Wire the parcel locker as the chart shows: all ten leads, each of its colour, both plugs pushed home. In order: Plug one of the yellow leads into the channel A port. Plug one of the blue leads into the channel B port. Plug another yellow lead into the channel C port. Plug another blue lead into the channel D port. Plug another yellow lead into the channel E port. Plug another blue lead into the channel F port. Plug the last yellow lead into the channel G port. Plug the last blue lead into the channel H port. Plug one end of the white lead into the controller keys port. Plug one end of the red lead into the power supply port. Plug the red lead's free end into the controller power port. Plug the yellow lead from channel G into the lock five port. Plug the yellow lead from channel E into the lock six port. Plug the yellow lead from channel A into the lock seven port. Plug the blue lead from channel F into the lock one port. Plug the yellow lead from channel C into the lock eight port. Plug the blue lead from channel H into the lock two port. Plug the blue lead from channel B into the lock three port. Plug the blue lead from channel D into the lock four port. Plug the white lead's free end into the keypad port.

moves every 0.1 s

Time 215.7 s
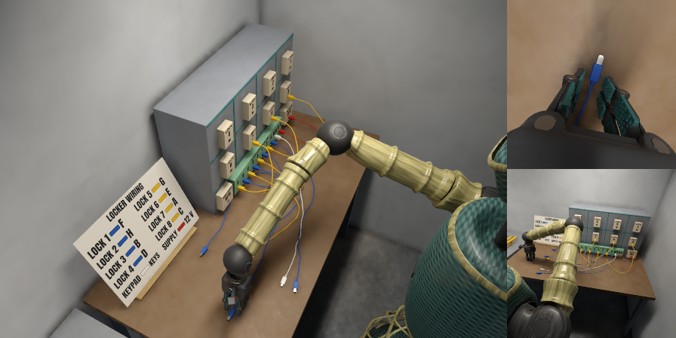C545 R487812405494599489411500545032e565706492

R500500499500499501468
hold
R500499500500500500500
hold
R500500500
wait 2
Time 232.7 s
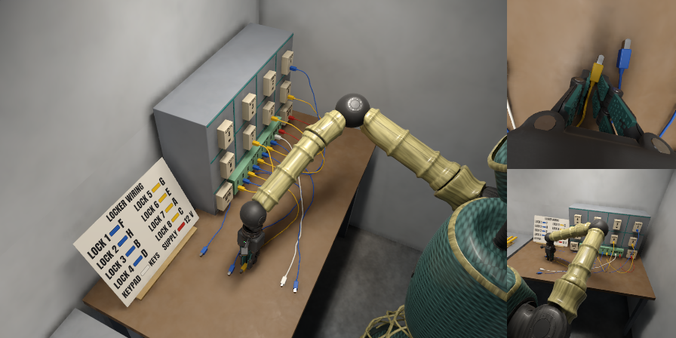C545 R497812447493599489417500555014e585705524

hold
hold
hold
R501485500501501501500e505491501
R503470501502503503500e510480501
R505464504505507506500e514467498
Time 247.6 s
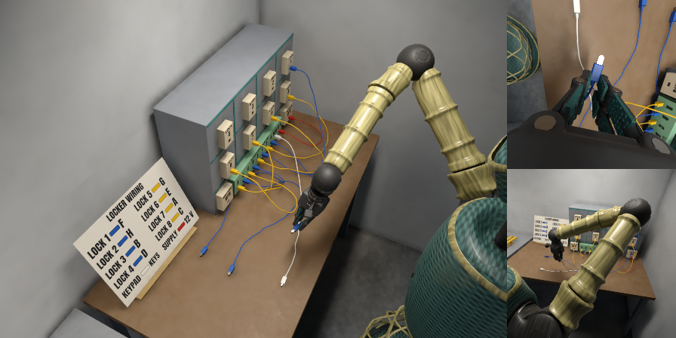C545 R543778467474597505428478566014e633668541

R505481535507516505500
R504482534508516506500
R504483534509516505500e518482492
R504483533510516505500e514484491
R505483534510516505500e512484489
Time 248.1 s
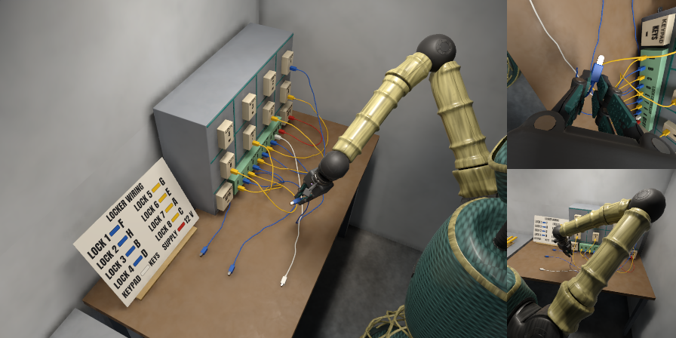C545 R546768486469591527454461580014e646659539

R505483534511516504500e510483488
R505483533511515504500e506484486
R504484534512515503500e503484485
R504484534513515502500e500483484
R504483534513514502500e497485482
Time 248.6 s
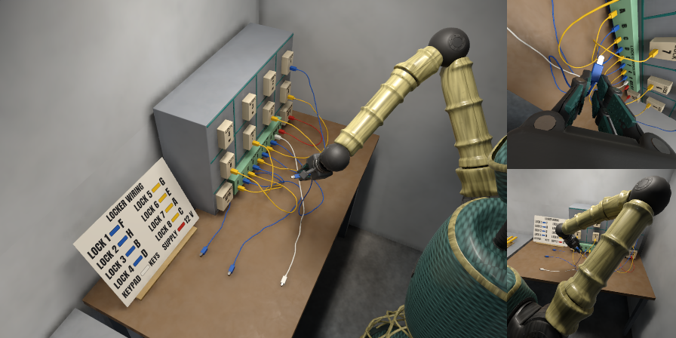C545 R549759505474581553481442579014e650651533

R504483534514514502500e496486482
R505483534514514501500e492487482
R504483535515514500500e490488482
R503483535515513500500e488489481
R503483536515512499500e486490481
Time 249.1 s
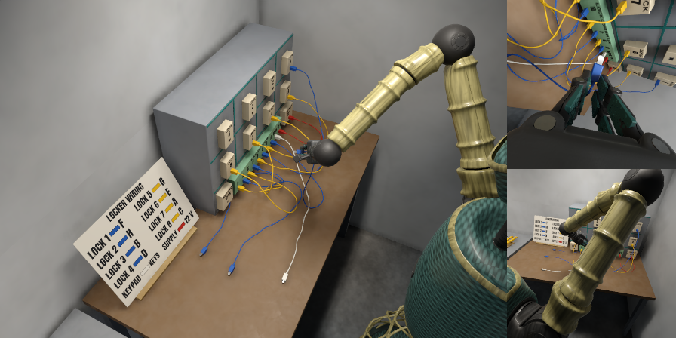C545 R551750525488564576502424565014e648644524

R503482537516512498500e484492482
R503482538516512498500e482495483
R502483538516511497500e481496484
R501482539516511496500e479498486
R500482541516510496500e478501487
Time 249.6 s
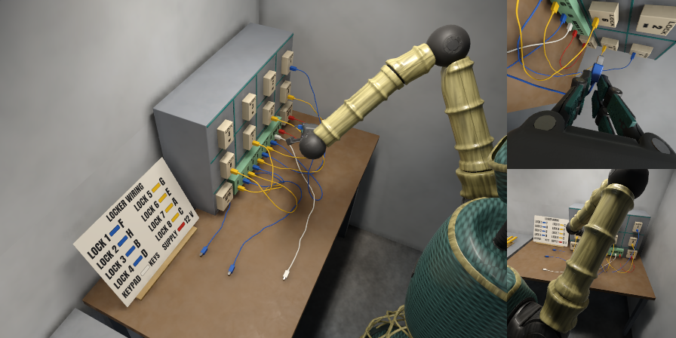C545 R553740546509540591510409540014e640642516

R498483543516510495500e476503489
R495484544515509494500e473506491
R489488545515508494500e468511493
R483492545514507494500e464517496
R478496542512506494500e462521498
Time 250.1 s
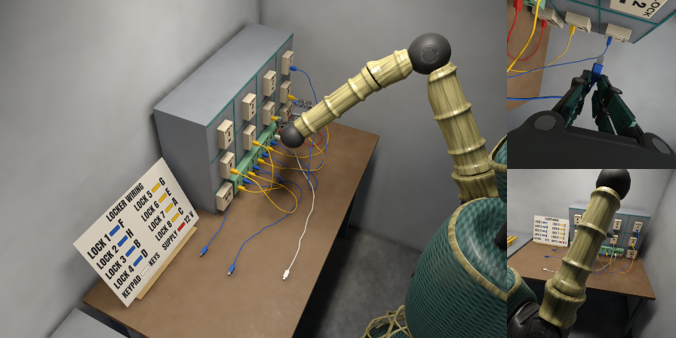C545 R549732571528513595505401512014e625647513

R475498537511505495500e463523499
R475500528508503497500e469521499
R476500521505501497500e476518499
R480500514e483514500
R484501508e489509500
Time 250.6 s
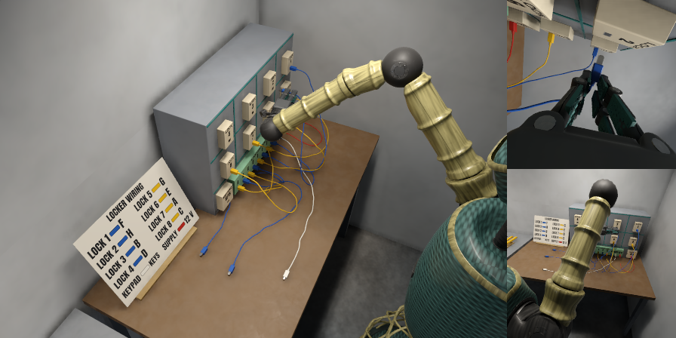C545 R537732586534500594500400500014e610657513

R490500502
hold
R499500499
hold
hold
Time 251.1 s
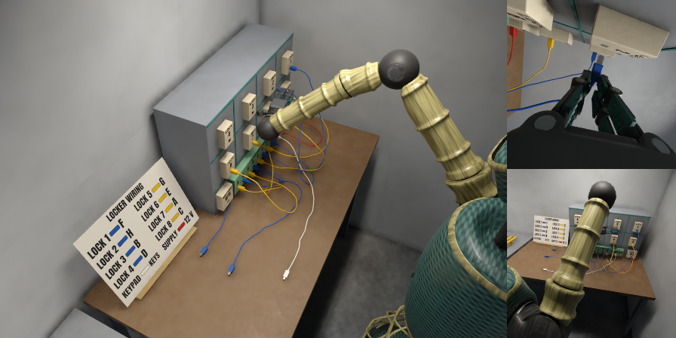C545 R534732587533500594500400500014e608658513

hold
hold
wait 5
R495499501
R491499503500501500500
R490500504
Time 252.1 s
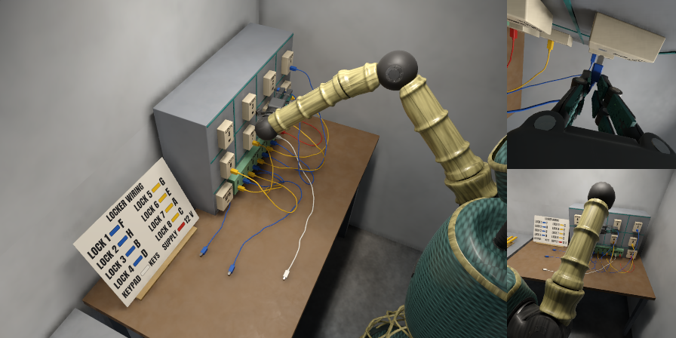C545 R532732588534500594500400500014e607659512

R491500504
R495499502501500500500
hold
hold
hold
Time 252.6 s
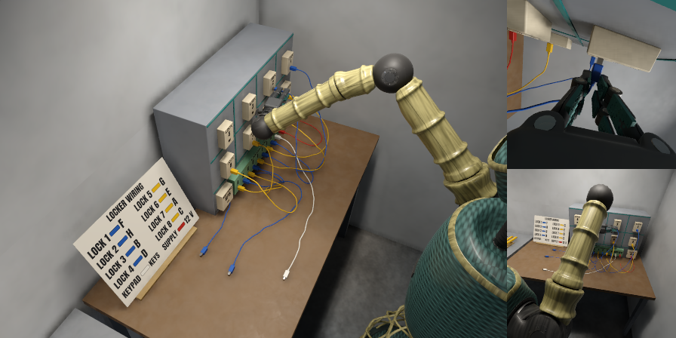C545 R530732589535499594500400499014e605661512

R497500501
R494500503
R491500504e497505503
R491500504
R492500504
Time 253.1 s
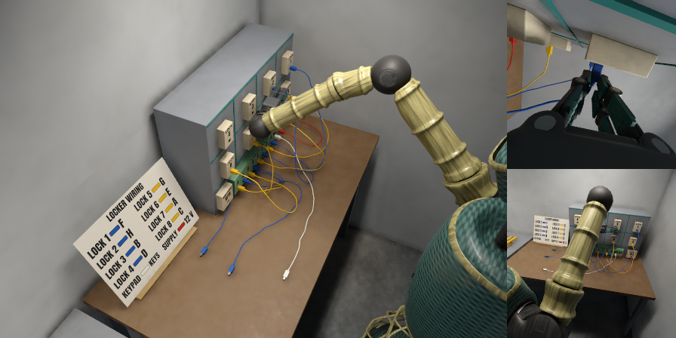C545 R528732590536499593500400499014e603663513

hold
hold
hold
R497500500
R500500499
R501500499
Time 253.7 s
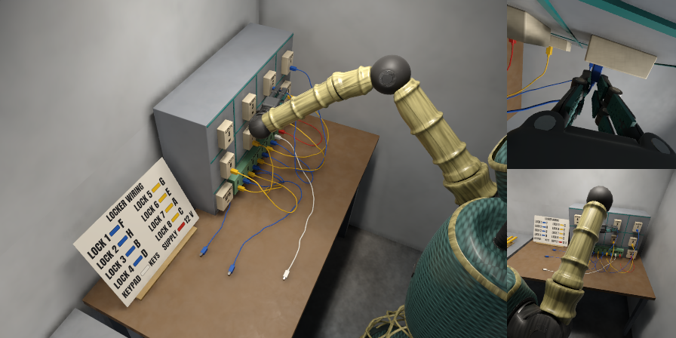C545 R528732590535499594500400499014e603662512

hold
hold
R499500498500500500518
hold
hold
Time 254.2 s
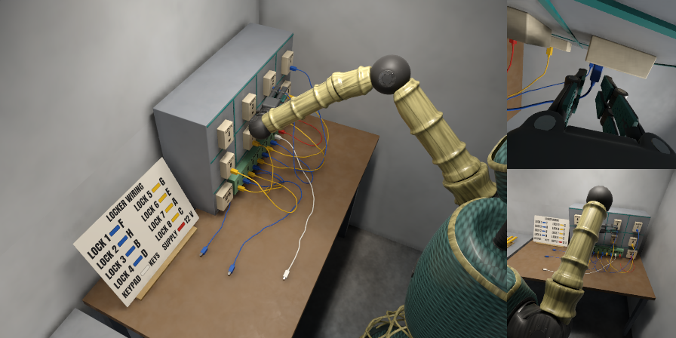C545 R528732590535499594500400499032e603662512

hold
R501499500
hold
hold
hold
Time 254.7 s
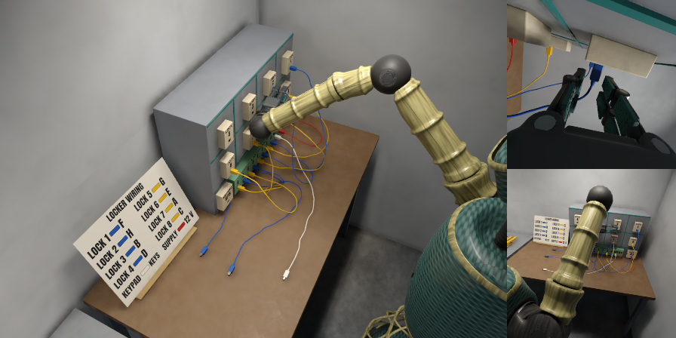C545 R528732590535499594500400499032e604662512

hold
hold
hold
hold
R498498489
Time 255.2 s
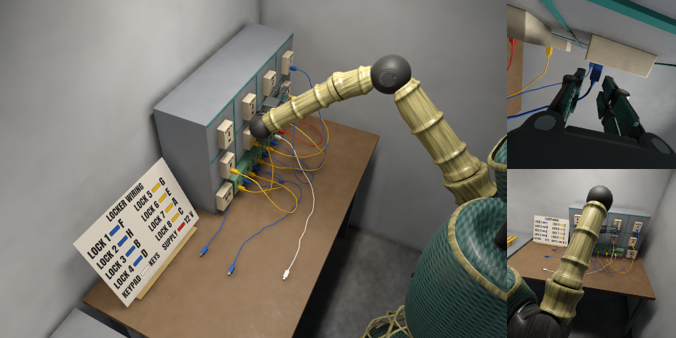C545 R528732589535499594500400499032e604662512

R497497478e500494492
R504495467499498500500e506485488
R515494462497497501500e510472473
R528493463495495503500
R536494465493492504500
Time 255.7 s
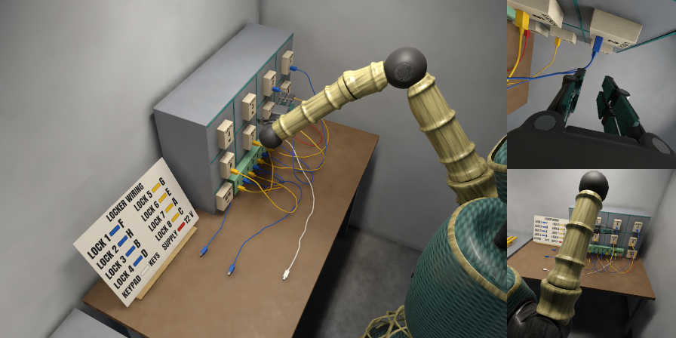C545 R536729571528505596502400504032e609651503

R532501464491491504500e544468497
R522507459489490504500e537477500
R508512456489489503500e529484501
R499514455488488503500e521489502
R494516457488488502500e517494504
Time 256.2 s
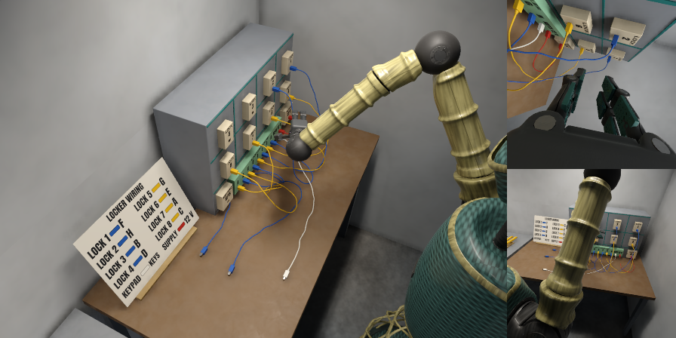C545 R543734548505525597505403525032e627639502

R491516459487488502500e514497507
R488516461487487502500e513499509
R487515462487487501500e512500511
R487516463487487500500e510503513
R486516465487487500500e509504514
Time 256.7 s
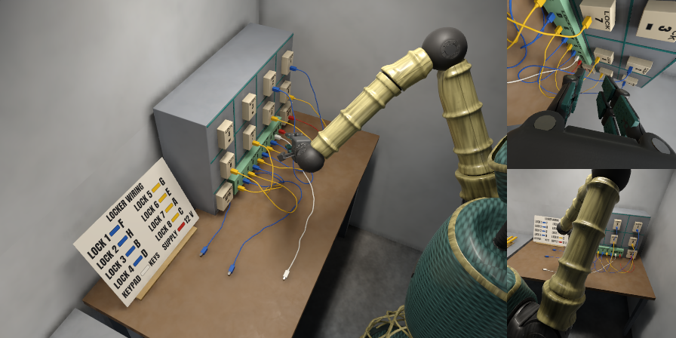C545 R536743527483547587498412547032e633638506

R485516466487486499500e508505515
R485515466487486498500e506507517
R485515466487486498500e505509518
R485516467486486498500e503510517
R485516467487486497500e501511518
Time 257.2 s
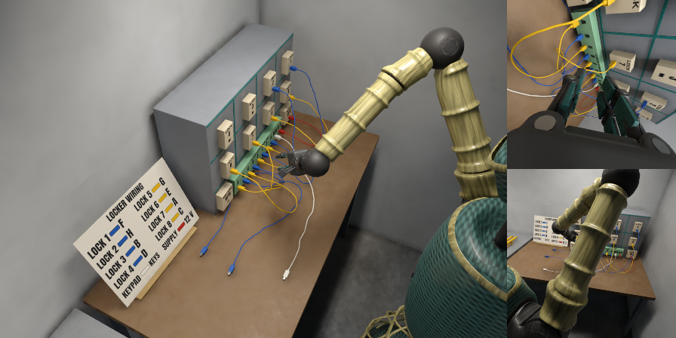C545 R529751508465566567480426564032e635642514

R484515467487486496500e498513518
R484515467487486495500e495515517
R484515467488486495500e493516516
R484516467488486494500e490518515
R483516467488486494500e487519515
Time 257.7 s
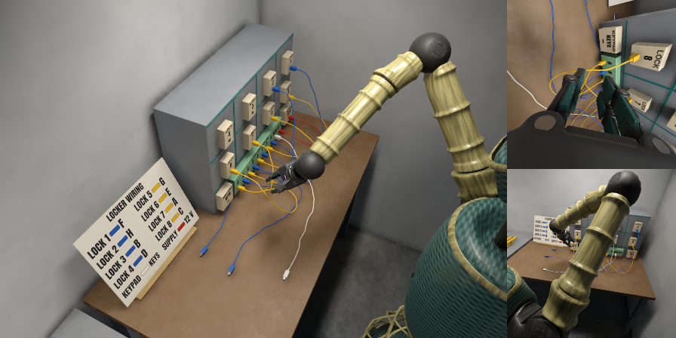C545 R520760490460582541456444570032e631649521

R482516467489486493500e484520514
R482517467489486493500e480523512
R481518467489487492500e477525511
R479518467490487492500e474527509
R478519468491486492500e470530507
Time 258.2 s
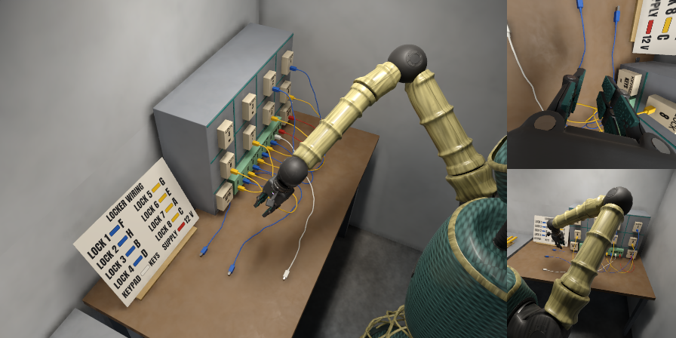C545 R510769472466593515432465564032e619661526

R476520468491486491500e467533505
R472522470491487491500e463536502
R469524472492487491500e461540499
R467527475493487491500e459543495
R466529479494488491500e459544491
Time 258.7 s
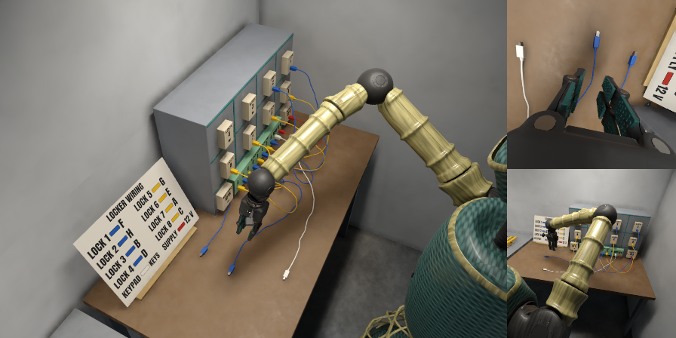C545 R494782456483598495413487548032e598681525

R470530480495490492500e463540488
R477530481496492494500e469536487
R485528483497494496500e476530489
R492525486498496497500
R496520489499498498500
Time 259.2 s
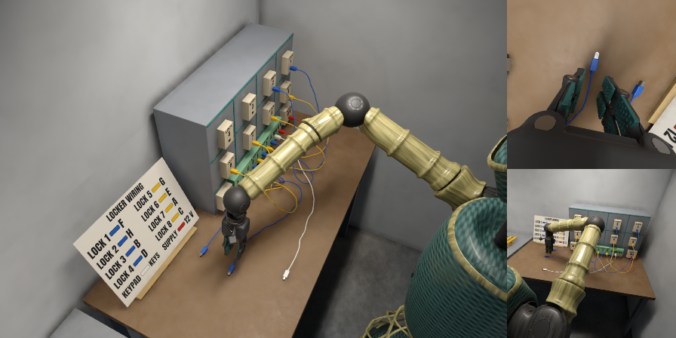C545 R485798447495599488407500538032e582699519

R498514492
R499507496500499500500
hold
hold
R501500500
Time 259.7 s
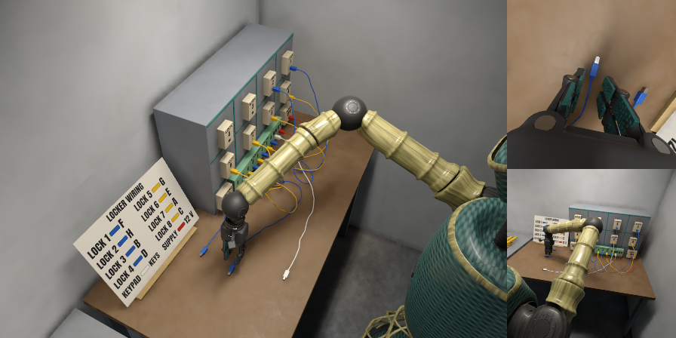C545 R484800446495599488407500537032e580702517

hold
hold
hold
hold
R499510500
R499519500500499500500
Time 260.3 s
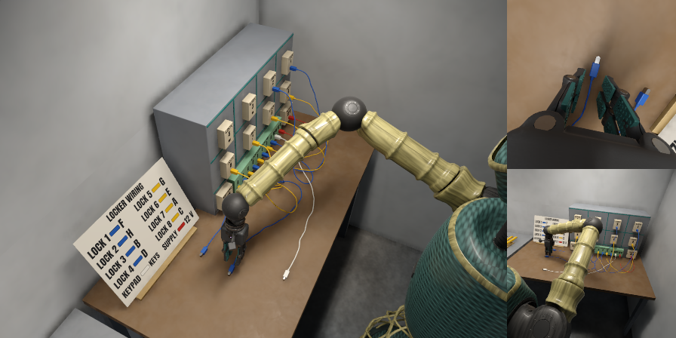C545 R485803446495599488407500536032e580702517

R499521500e496513501
R500517500500499501500e497511502
R501512500e498507501
R500509500
R500507500
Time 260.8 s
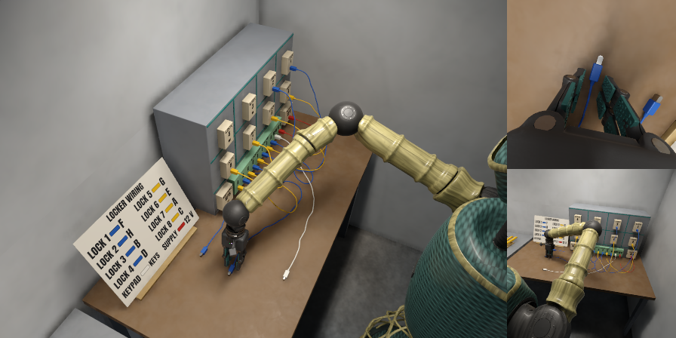C545 R484811446495599488406499535032e578707517

R500504500
hold
hold
R500500500500500500468
hold
